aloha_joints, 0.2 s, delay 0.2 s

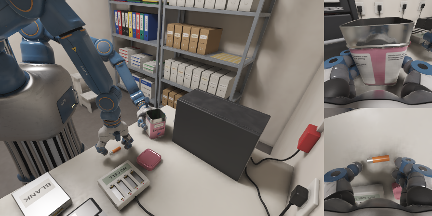R joints 6 53 -18 101 -12 23 -36, 461 -289 938, 0 1 -100, 86 50 0, 61, tips 0 -42 116, 15 41 117, -15 41 117. L joints 6 98 16 55 85 46 -68, 619 -153 947, 39 -91 -12, -92 -39 0, 67, tips 0 48 116, 15 -42 118, -15 -42 117. Torso joints 343. Camera 579 -774 1426, 10 84 -53, 100 -8 6
[0.108, 1.711, 0.276, 0.953, 1.490, 0.801, -1.190, 0.59, 0.000, 0.048, 0.116, 0.015, -0.042, 0.118, -0.015, -0.042, 0.117, 0.098, 0.920, -0.316, 1.764, -0.210, 0.395, -0.620, 0.53, 0.000, -0.042, 0.116, 0.015, 0.041, 0.117, -0.015, 0.041, 0.117, 0.343]

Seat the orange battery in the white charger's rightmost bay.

[0.109, 1.709, 0.276, 0.957, 1.491, 0.801, -1.192, 0.46, 0.000, 0.027, 0.112, 0.016, -0.025, 0.114, -0.015, -0.024, 0.113, 0.101, 0.952, -0.321, 1.756, -0.212, 0.366, -0.613, 0.53, 0.000, -0.042, 0.116, 0.015, 0.041, 0.117, -0.015, 0.042, 0.117, 0.343]
